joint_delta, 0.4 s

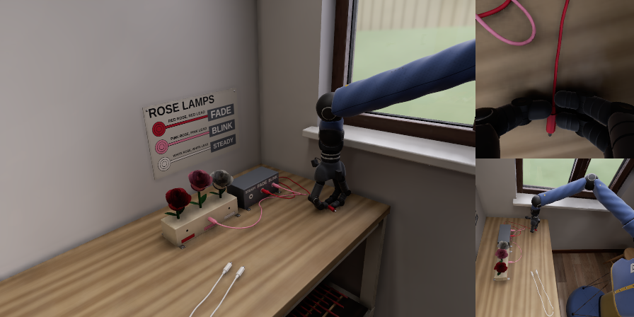R joints 104 43 -126 82 -66 14 -139, 858 -436 1, -2 0 -100, -3 -100 0, 3, tips 0 -15 157, 15 9 158, -15 12 159. Torso joints 598. Base. Camera 126 243 583, 84 -40 -37, -45 -89 -6

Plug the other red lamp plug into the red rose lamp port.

R514511532540478477634497t500504498i500497500m500496499 B500500500
